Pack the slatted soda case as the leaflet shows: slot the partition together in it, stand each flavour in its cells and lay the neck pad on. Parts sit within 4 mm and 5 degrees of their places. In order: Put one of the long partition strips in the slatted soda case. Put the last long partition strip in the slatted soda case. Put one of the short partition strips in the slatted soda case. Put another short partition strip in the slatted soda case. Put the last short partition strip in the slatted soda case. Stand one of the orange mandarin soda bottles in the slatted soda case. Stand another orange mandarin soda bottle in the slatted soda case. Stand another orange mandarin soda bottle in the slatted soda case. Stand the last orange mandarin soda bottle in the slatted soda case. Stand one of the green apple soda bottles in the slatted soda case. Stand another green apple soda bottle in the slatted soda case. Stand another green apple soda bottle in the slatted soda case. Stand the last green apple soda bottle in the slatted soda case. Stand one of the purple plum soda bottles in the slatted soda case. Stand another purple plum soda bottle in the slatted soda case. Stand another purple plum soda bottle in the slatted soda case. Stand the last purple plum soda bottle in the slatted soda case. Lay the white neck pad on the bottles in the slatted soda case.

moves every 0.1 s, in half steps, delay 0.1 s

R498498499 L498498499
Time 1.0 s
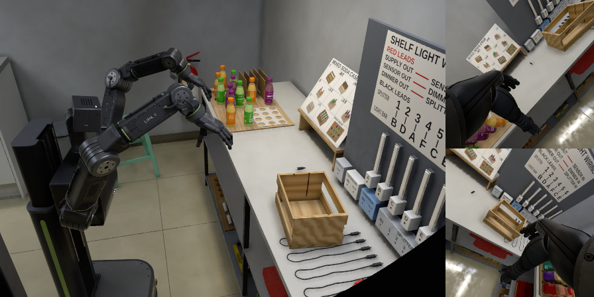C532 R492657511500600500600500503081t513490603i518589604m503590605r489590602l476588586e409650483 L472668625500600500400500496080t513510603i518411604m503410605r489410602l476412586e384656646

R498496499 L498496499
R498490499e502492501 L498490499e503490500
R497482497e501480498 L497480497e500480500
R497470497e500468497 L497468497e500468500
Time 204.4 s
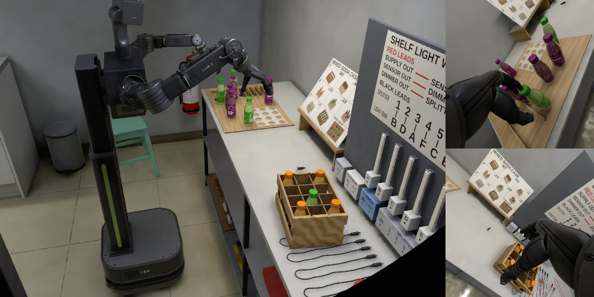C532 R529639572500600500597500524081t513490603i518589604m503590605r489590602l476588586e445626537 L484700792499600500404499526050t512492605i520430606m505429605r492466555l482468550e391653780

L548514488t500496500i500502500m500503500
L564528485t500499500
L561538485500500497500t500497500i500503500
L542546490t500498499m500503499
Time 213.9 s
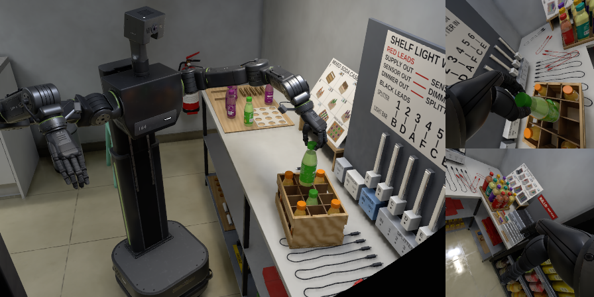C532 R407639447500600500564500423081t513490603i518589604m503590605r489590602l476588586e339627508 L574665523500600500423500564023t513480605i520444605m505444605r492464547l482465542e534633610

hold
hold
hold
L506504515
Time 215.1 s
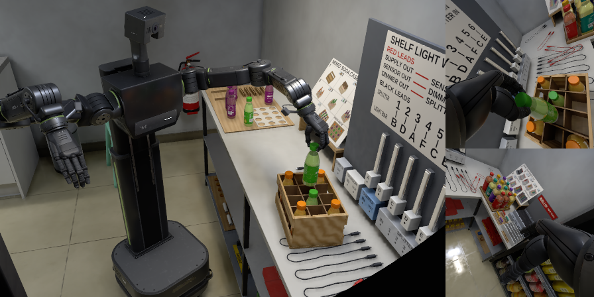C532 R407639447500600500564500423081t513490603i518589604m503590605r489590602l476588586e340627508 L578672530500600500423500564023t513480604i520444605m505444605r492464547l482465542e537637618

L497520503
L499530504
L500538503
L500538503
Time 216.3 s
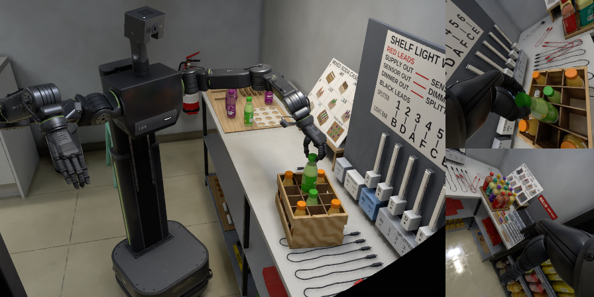C532 R407639447500600500564500423081t513490603i518589604m503590605r489590602l476588586e340627508 L578682530500600500423500564023t513480604i520444605m505444605r492464547l482465542e538642618

hold
L499496502
hold
hold
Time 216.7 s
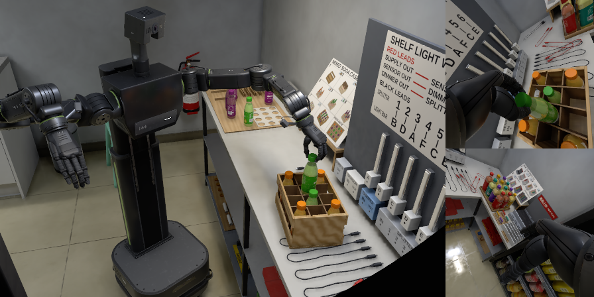C532 R407639447500600500564500423081t513490603i518589604m503590605r489590602l476588586e340627508 L578682530500600500423500564023t513480604i520444605m505444605r492464547l482465542e538642618

Lt501487497i499508498m501506498
hold
L497502503
L497524503e500504497
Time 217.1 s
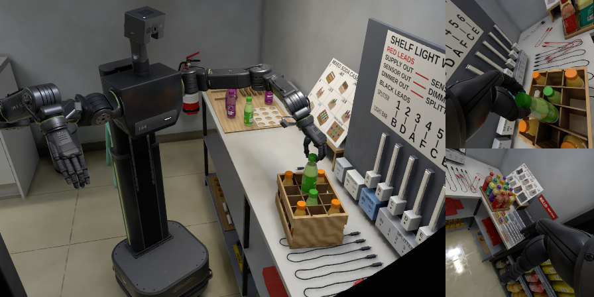C532 R407639447500600500564500423081t513490603i518589604m503590605r489590602l476588586e340627508 L578682530500600500423500564023t513480605i520444605m506444605r492464547l482465542e538642618

L497552503
L499580504
L499598504
L499602504
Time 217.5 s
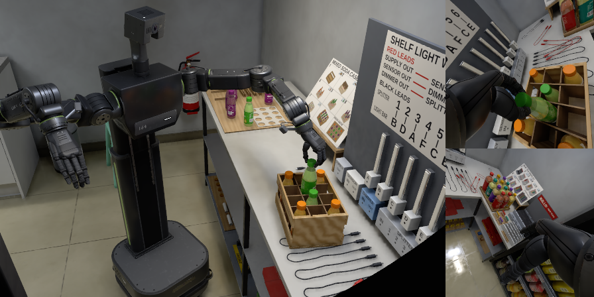C532 R407639447500600500564500423081t513490603i518589604m503590605r489590602l476588586e340627508 L578692530500600500423500564023t513480605i520444605m506444605r492464547l482465542e539646618

L497594503
L497576503
L497556503e499520489
L497532503
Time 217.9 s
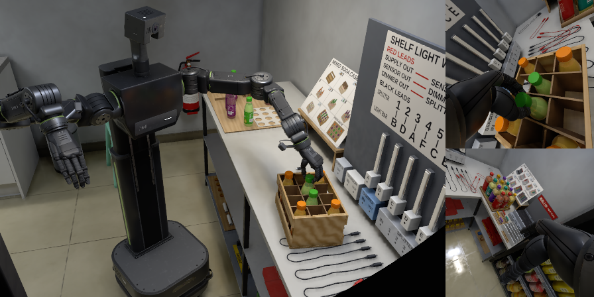C532 R407639447500600500564500423081t513490603i518589604m503590605r489590602l476588586e340627508 L578708530500600500423500564023t513480605i520444605m506444605r492464547l482465542e539652617

hold
hold
L500500503
hold
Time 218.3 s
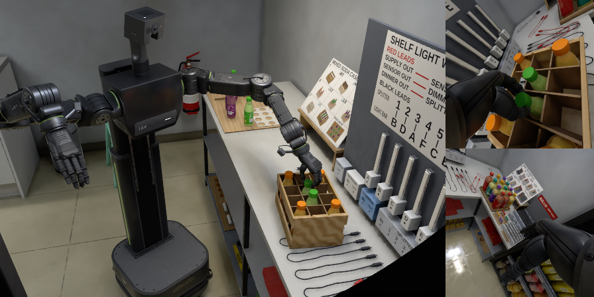C532 R407639447500600500564500423081t513490603i518589604m503590605r489590602l476588586e340627508 L578710530500600500423501564023t513480605i520444605m506444605r492464547l482465542e539652617

L500502503t501490498i499506498m499505498
Lt500497499i500502499m500502499
L500500503t500501500i500499500m500499500
Lt500501500i500498500m501498500
Lt500501500i500498500m500498500
Lt500502500i500497500m500497500
Lt500505500i500494500m500493500r500501501l500501501
Lt500511499i500489500m500488500r500500503l501502502
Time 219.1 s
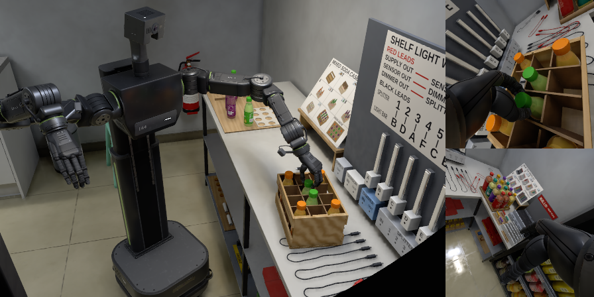C532 R407639447500600500564500423081t513490603i518589604m503590605r489590602l476588586e340627508 L578711530500600500423500564029t513483605i521441605m506441605r492464547l482465542e539652617

Lt500509500i499490500m500489500r500501503l500501503
Lt500506500r500502504l501502504
Lr500502505l500501505
Lr500501504
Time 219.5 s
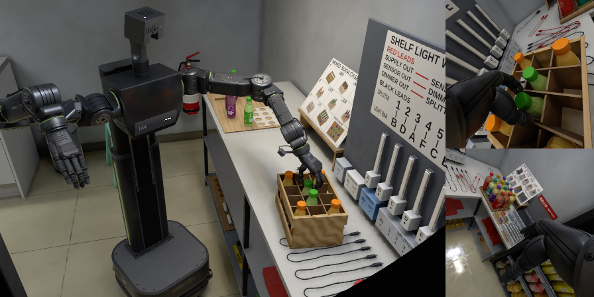C532 R407639447500600500564500423081t513490603i518589604m503590605r489590602l476588586e340627508 L578711530500600500423500564050t512492604i520430605m506430605r492466551l482467546e539652617

Lt500499500r500500503
L499496502l500500501
L497492503r500500501
L493474502500502500500r500500501
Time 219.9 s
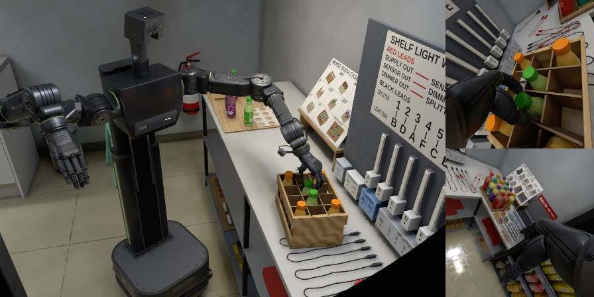C532 R407639447500600500564500423081t513490603i518589604m503590605r489590602l476588586e340627508 L578710530500600500423500564050t512492604i520430605m506429605r492466555l482467549e539652617

L486454502500506500500
L467444499500516500500
L450448498500524500500
L444462499500526500500
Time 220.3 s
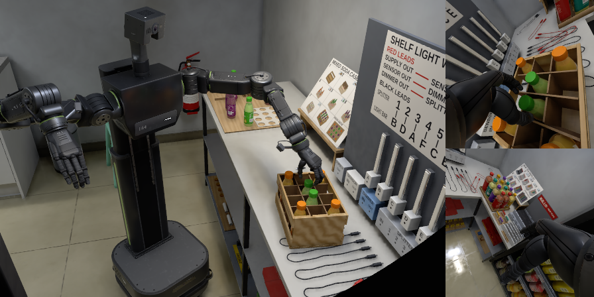C532 R407639447500600500564500423081t513490603i518589604m503590605r489590602l476588586e340627508 L575703530501600500427500568050t512492604i520430605m506429605r492466555l482468549e539649620

L452478500502524501500
L469492501
hold
hold
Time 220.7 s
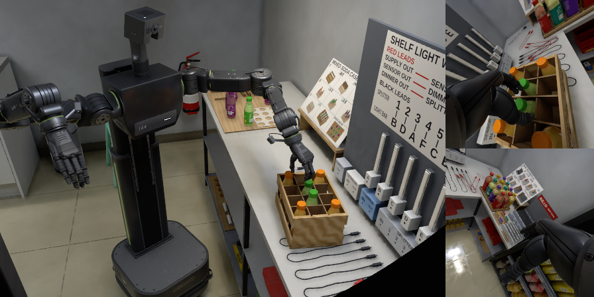C532 R407639447500600500564500423081t513490603i518589604m503590605r489590602l476588586e340627508 L567700529500600500436500576050t512492604i520430605m506429605r492466555l482468549e539648622

hold
hold
B499501502
B496505508
B490510517
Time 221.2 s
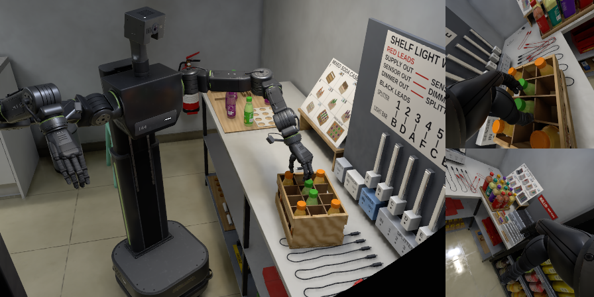C532 R408639447500600500564500423081t513490603i518589604m503590605r489590602l476588586e341627508 L567700530500600501435500576050t512492604i520430605m506429605r492466555l482468549e540648624

B485516527
B480521536
B475526544
B470530552
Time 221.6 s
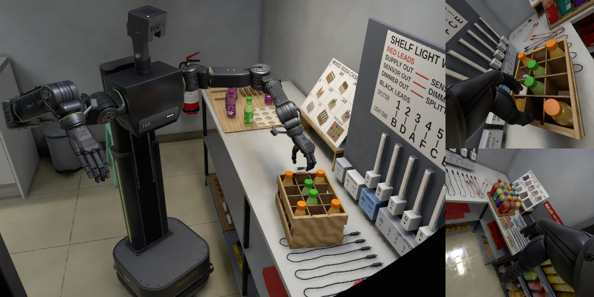C532 R423639458500600500570500429081t513490603i518589604m503590605r489590602l476588586e352627513 L575700554500600501429500570050t512492604i520430605m506429605r492466555l482468549e539648648

B466534560
B462537566
B458540572
B455543576
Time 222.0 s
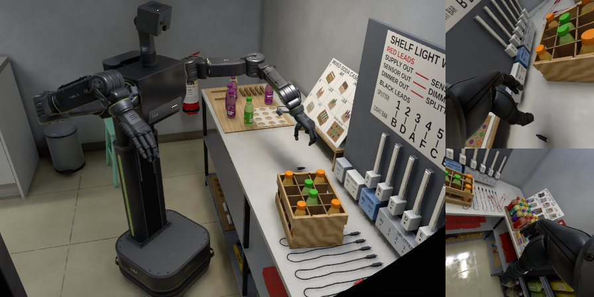C532 R452639482500600500582500442081t513490603i518589604m503590605r489590602l476588586e373627526 L584700604500600501418499557050t512492604i520430605m506429605r492466555l482468549e531648693

B453545580
B451546583
B450546585
B450547585
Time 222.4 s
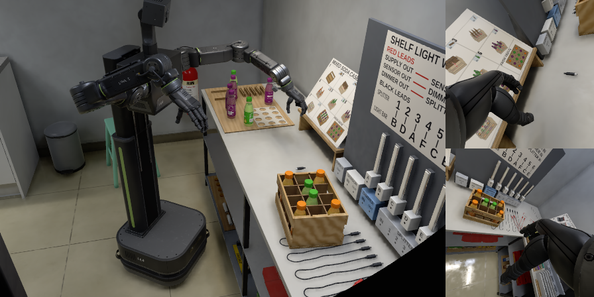C532 R482639523500600500593500463081t513490603i518589604m503590605r489590602l476588586e396627547 L582700672500600500407500536050t512492604i520430605m506429605r492466555l482468549e509648747

B451547584
B452546582
B453544580
B455542576
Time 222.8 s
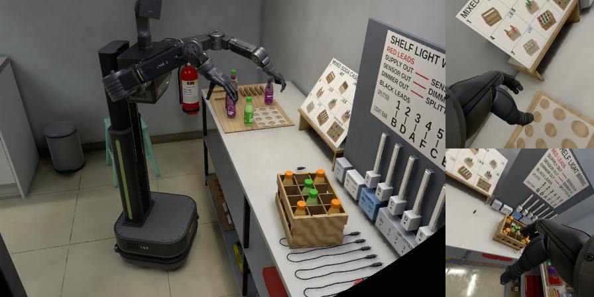C532 R502639572500600500599500487081t513490603i518589604m503590605r489590602l476588586e413627573 L564700740500600500401500512050t512492604i520430605m506429605r492466555l482468549e475648794

B459540572
B463537566
B466533559
B470529551
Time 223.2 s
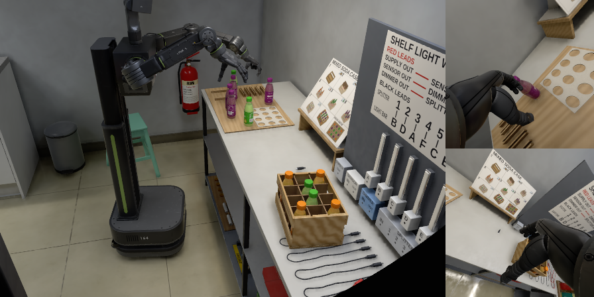C532 R510638614500600500600500507081t513490603i518589604m503590605r489590602l476588586e422627596 L535700792500600500400500492050t512492604i520430605m506429605r492466555l482468549e440648825

B475525544
B480521535
B486515526
B491510517
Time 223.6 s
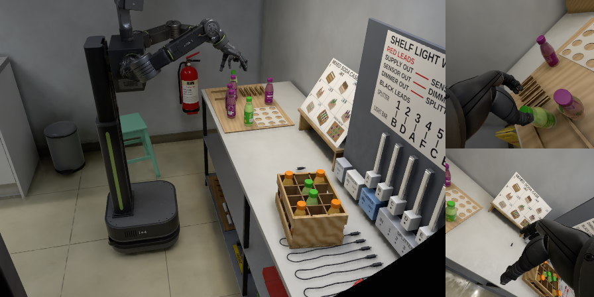C532 R510638640500600500598500519081t513490603i518589604m503590605r489590602l476588586e425627610 L514700819500600500402500480050t512492604i520430605m506429605r492466555l482468549e418648839

hold
hold
hold
hold
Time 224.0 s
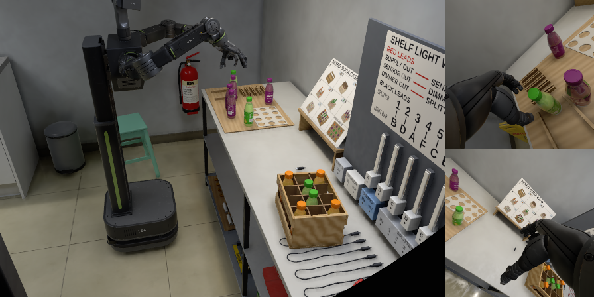C532 R510639644500600500598500521081t513490603i518589604m503590605r489590602l476588586e425627612 L511700823500600500402500478050t512492604i520430605m506429605r492466555l482468549e416648841

hold
hold
hold
hold
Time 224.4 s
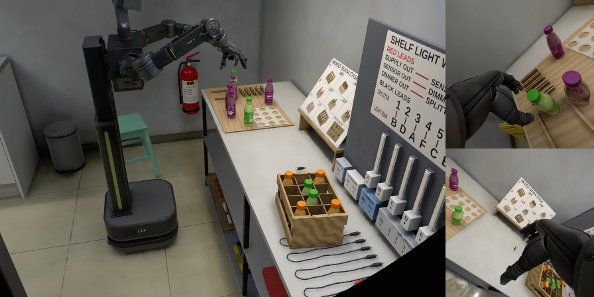C532 R510639644500600500598500521081t513490603i518589604m503590605r489590602l476588586e425627612 L510700823500600500402500478050t512492604i520430605m506429605r492466555l482468549e416648841

hold
L513508493t500499500i500501500
L528520487t500494500i500503500m499503500r500500499
L531534487t500498500m500502500r500500501
